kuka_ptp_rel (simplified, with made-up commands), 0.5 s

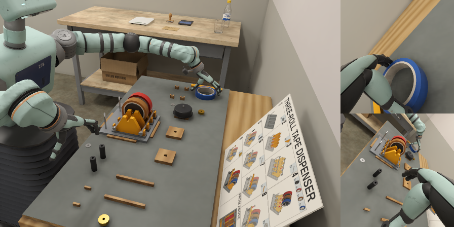R joints 77 98 -45 111 151 -80 -16, 476 -277 175, 0 0 -100, 32 95 -1, 81, tips 13 -27 94, 18 105 94, 3 106 95. L joints 82 64 -62 53 97 -59 25, 733 413 25, 0 0 -100, -100 0 0, 81, tips 13 26 93, 18 -105 94, 3 -106 95. Torso joints 133. Base. Camera 820 -727 621, -18 82 -54, 97 25 5

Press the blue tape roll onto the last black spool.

L: PTP_REL {A1 -0.23, A2 0.16, A3 0.05, A4 0.20, A5 -0.04, A6 0.16, A7 -0.04}
L: GRIP(80.4)
